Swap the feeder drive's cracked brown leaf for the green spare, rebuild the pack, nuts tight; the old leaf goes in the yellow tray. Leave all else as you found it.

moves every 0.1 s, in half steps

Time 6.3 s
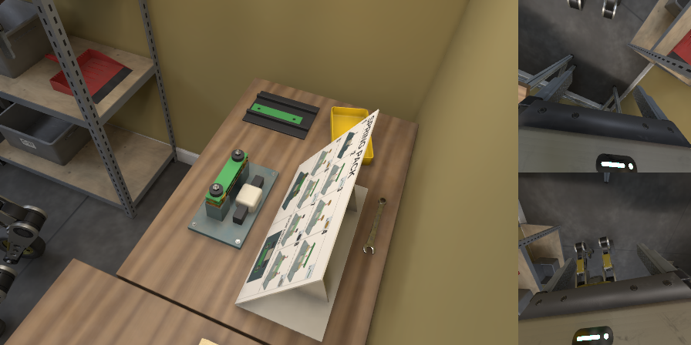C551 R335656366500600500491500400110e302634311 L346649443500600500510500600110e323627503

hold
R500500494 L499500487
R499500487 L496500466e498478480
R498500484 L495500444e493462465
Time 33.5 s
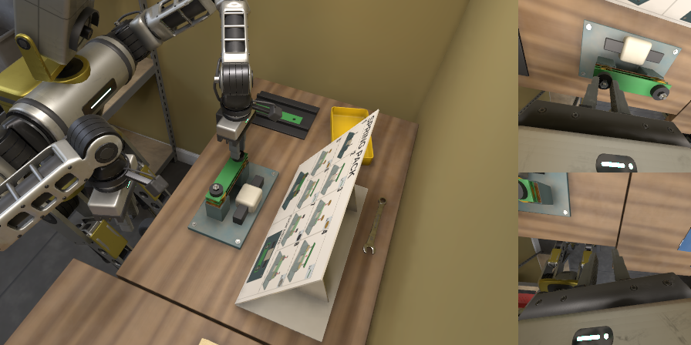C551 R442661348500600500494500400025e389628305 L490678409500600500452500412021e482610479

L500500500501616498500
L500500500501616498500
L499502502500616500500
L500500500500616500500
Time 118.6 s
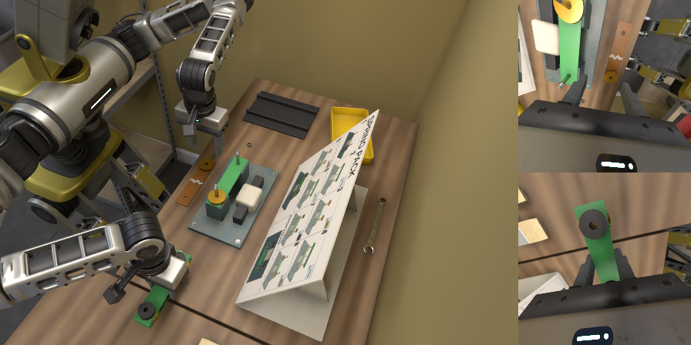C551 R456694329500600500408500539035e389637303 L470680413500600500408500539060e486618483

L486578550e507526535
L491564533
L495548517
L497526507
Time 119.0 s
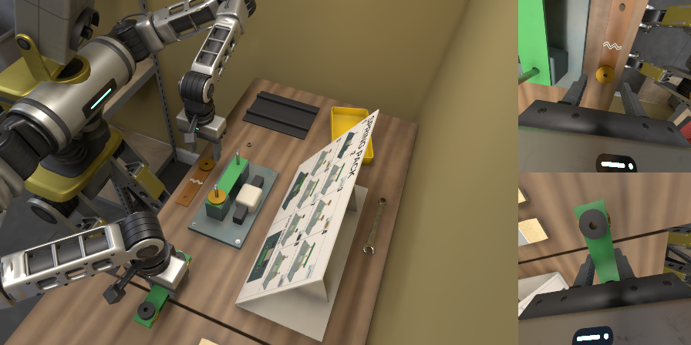C551 R456694329500600500408500539035e389637303 L468693420500600500408500539060e487623488

hold
hold
hold
hold
L499520502
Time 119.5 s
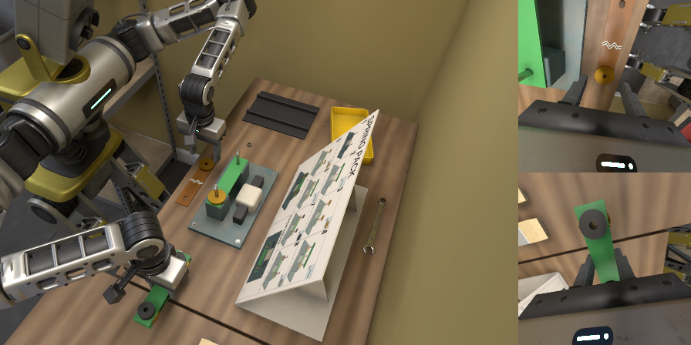C551 R456694329500600500408500539035e389637303 L468696421500600500408500539060e487624488

L499542502
L499548502
L499540502
L499522502
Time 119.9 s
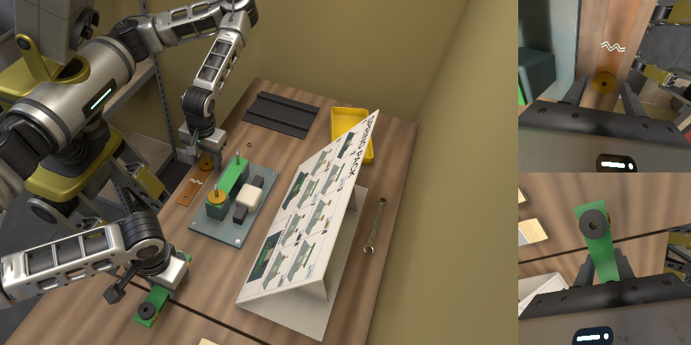C551 R456694329500600500408500539035e389637303 L468705421500600500408500539060e489629487

L500506500
hold
L500500500500500500460
L500500500500500500460
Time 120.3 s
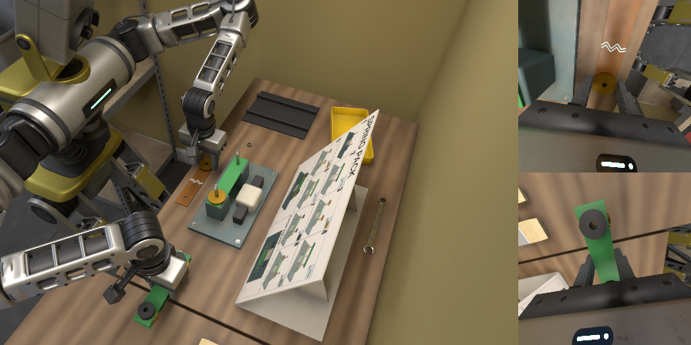C551 R456694329500600500408500539035e389637303 L468705421500600500408500539041e489629487

L500500500500500500460
L500500500500500500490
L500500500500500500490
L500500500500500500490
L500498500
L500486500
L500470500
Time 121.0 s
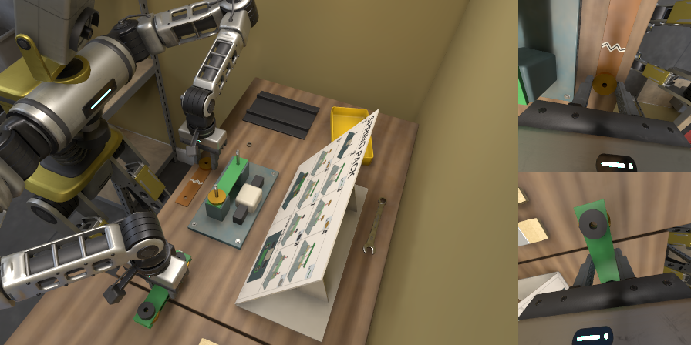C551 R456694329500600500408500539035e389637303 L468704421500600500408500539041e489628487

L503444499
L508418497e484458513
L519404490e483454510
L530402484e484460502
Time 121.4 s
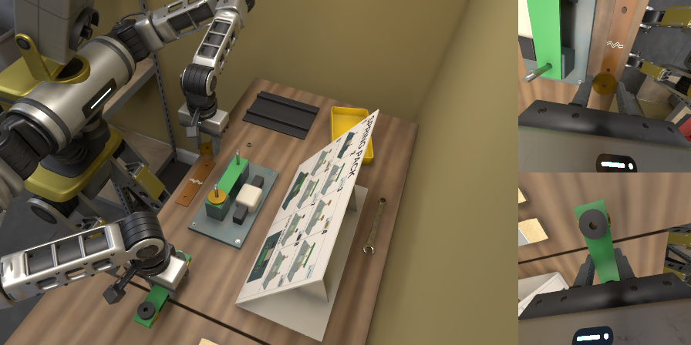C551 R456694329500600500408500539035e389637303 L471685420500600500408500539041e486621490

L542408476
L554418468
L567438462
L572462460
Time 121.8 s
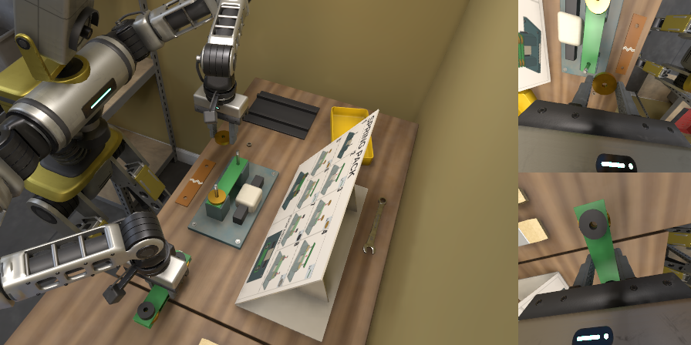C551 R456694329500600500408500539035e389637303 L483670412499600500408499539041e485616486

L557500471
L535528482
L516532492
L505520498
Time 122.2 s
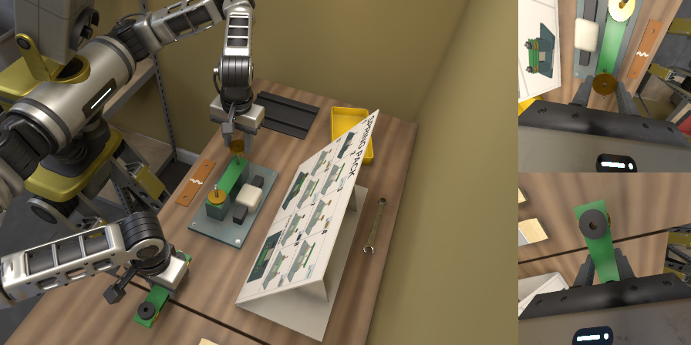C551 R456694329500600500408500539035e389637303 L490674409500600500408500539041e486619481

hold
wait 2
L500500500
L498502499
L498506499
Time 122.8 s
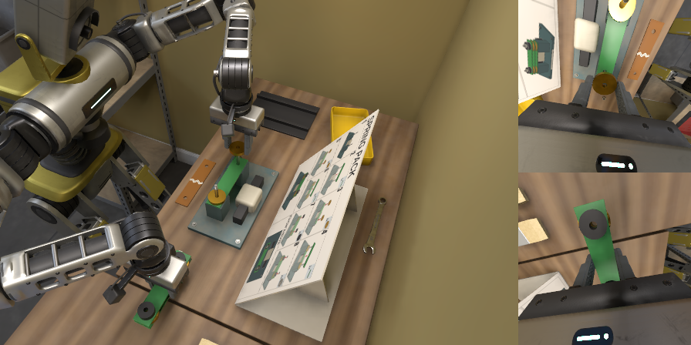C551 R456694329500600500408500539035e389637303 L490675409500600500408500539041e486619481

L500508500
L500510500
L499510502
L499508502
